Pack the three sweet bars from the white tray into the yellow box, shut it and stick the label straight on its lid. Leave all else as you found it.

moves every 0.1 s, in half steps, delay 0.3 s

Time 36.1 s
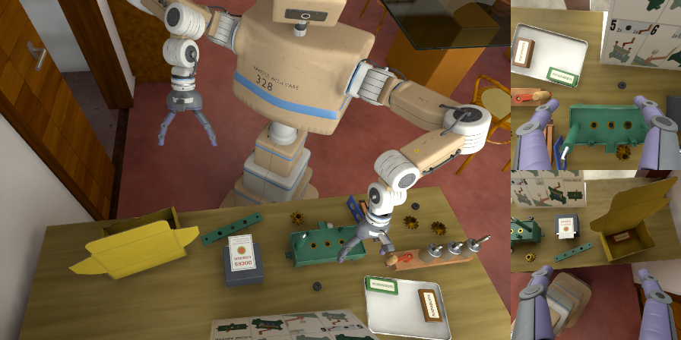C556 R457673385501588453400500498126t500426646i500574647e429612465 L586718320501596470402495482115t500566646i500435647e626633369

L571548477521526496500t500502498i500494498e480538481
L571552477521526496500i500493498e462540475
L566558478519524496500
L547562484513518497500
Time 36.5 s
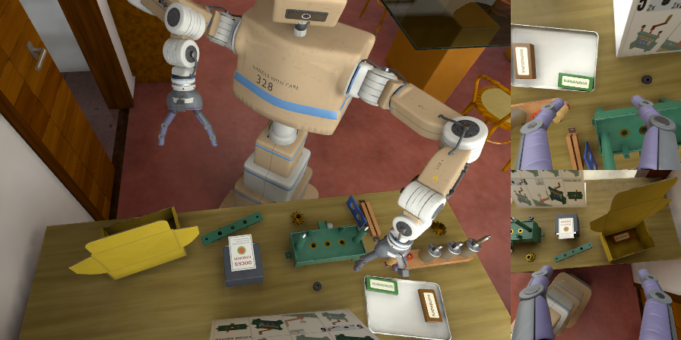C556 R457673385501588453400500498126t500426646i500574647e428612465 L600729314499599486400499499102t500562648i500443649e629641368

L531566488507512497500t500501500
L515554497
L504534501
L500516502
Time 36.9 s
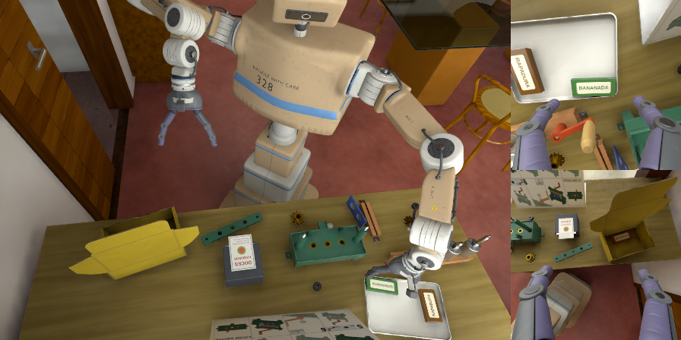C556 R457673385501588453400500498126t500426646i500574647e428612465 L612743310500600500401500515112t500565646i500436647e620650363

L499504504
hold
hold
hold
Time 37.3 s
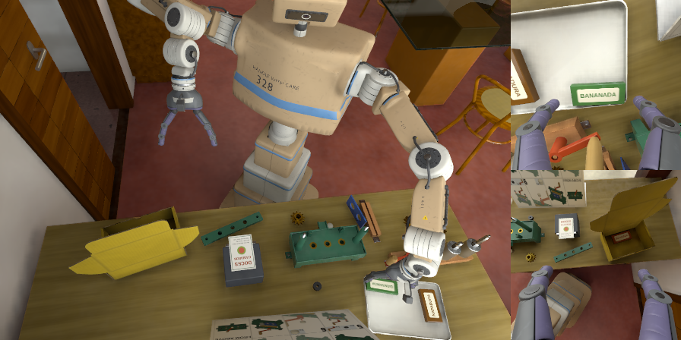C556 R457673385501588453400500498126t500426646i500574647e428612465 L614750309500600500401500516113t500566646i500436647e616657361

hold
L501494506
hold
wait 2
L497508505
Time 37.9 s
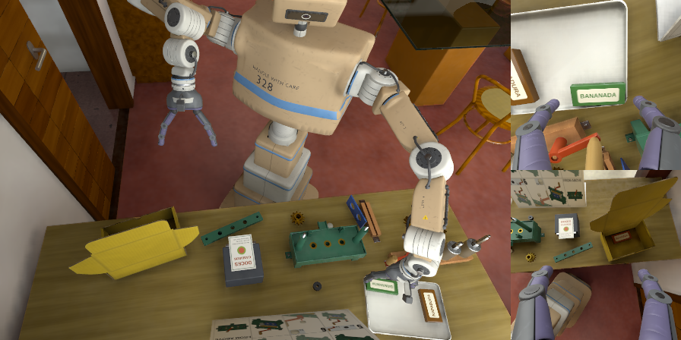C556 R457673385501588453400500498126t500426646i500574647e428612465 L614750310500600500401500516113t500566646i500436647e617657361

L497522505500498500500
L497526505
L497520505
L499512506
